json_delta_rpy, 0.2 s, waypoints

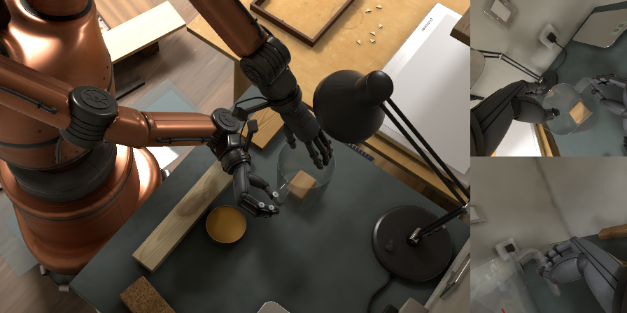R 687 56 994, 98 15 -15, 18 -97 18, 5, tips 13 29 104, 17 49 105, 4 46 106, -11 42 102. L 664 144 1094, -5 1 -100, -100 0 5, 57, tips 12 -33 105, 19 -101 99, 3 -104 102, -12 -101 98. Camera 947 -447 2282, -27 37 -89, 79 61 1

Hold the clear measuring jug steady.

{"right": {"position": {"x": -0.1, "y": 0.0, "z": 0.2}, "rotation": {"roll": 0.1, "pitch": 0.0, "yaw": 0.0}, "grip": 0.00, "thumb": {"thumb_x": 0.9, "thumb_y": 14.0, "thumb_z": -5.0}, "index": {"index_x": 0.3, "index_y": -6.0, "index_z": -2.3}, "middle": {"middle_x": -0.3, "middle_y": -5.1, "middle_z": -3.1}, "ring": {"ring_x": 0.3, "ring_y": -1.5, "ring_z": -0.6}}, "left": {"position": {"x": -0.5, "y": 0.0, "z": -0.5}, "thumb": {"thumb_x": 0.0, "thumb_y": -0.2, "thumb_z": 0.0}, "index": {"index_x": -0.3, "index_y": 0.7, "index_z": 0.5}, "middle": {"middle_x": 0.1, "middle_y": 0.5, "middle_z": -0.6}, "ring": {"ring_x": 0.1, "ring_y": 0.3, "ring_z": 0.6}}}
